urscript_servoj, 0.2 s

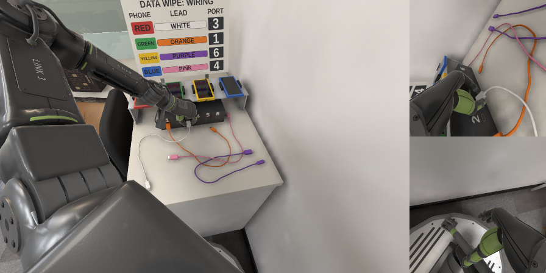R joints -17 3 0 27 26 -1 65, 43 -219 411, 13 57 -81, 9 -82 -57, 96, tips 15 -12 123, 21 106 124, 4 106 125, -13 107 122, -28 104 102. L joints -38 120 -5 108 -2 2 77, 442 404 924, 20 21 -96, -71 70 0, 5, tips 18 -35 124, 15 -65 127, 6 -46 62, -10 -43 56, -22 -42 50. Torso joints 468. Base. Head 37 50. Camera 81 47 1432, 52 38 -77, 60 -80 0
servoj([-0.3053, 0.0442, 0.0043, 0.4768, 0.4588, -0.0180, 1.1265]) # right
rq_move(0) # right
set_thumb([0.015, -0.012, 0.123]) # right
set_index([0.021, 0.106, 0.124]) # right
set_middle([0.004, 0.106, 0.125]) # right
set_ring([-0.013, 0.107, 0.122]) # right
set_little([-0.028, 0.104, 0.102]) # right
servoj([-0.6595, 2.0858, -0.0920, 1.8884, -0.0325, 0.0333, 1.3426]) # left
rq_move(241) # left
set_thumb([0.018, -0.035, 0.124]) # left
set_index([0.015, -0.065, 0.127]) # left
set_middle([0.006, -0.046, 0.062]) # left
set_ring([-0.010, -0.043, 0.056]) # left
set_little([-0.022, -0.042, 0.050]) # left
set_torso([0.468])
set_base([0.000, 0.000, 0.0000])
set_head([0.6387, 0.8734])

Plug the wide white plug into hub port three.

servoj([-0.6611, 2.0855, -0.0924, 1.8863, -0.0319, 0.0318, 1.3430]) # left
rq_move(214) # left
set_thumb([0.017, -0.024, 0.124]) # left
set_index([0.015, -0.073, 0.126]) # left
set_middle([0.006, -0.046, 0.064]) # left
set_ring([-0.010, -0.042, 0.058]) # left
set_little([-0.022, -0.042, 0.051]) # left
set_base([0.000, 0.000, -0.0002])
